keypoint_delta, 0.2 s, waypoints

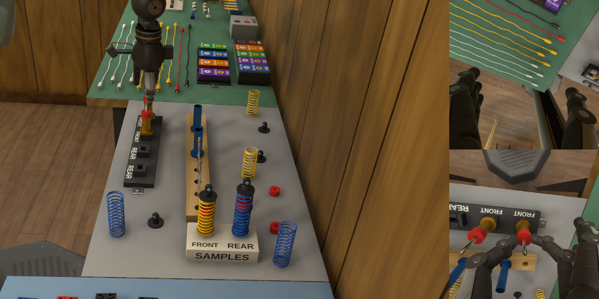R -146 540 1030, -2 100 2, -23 -3 97, 15, tips 0 -17 144, 23 81 144, 0 16 146, -23 85 142. L -220 372 1344, 0 100 0, 37 0 -93, 126, tips 0 76 145, 23 -74 147, 0 -74 147, -23 -74 147. Base. Camera 1451, 5 55 83, 100 -8 0

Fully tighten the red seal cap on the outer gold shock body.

R500500500494499515507500486t500530483i500500500m500457471r500504497 L500500500500500500500500500 B500500500
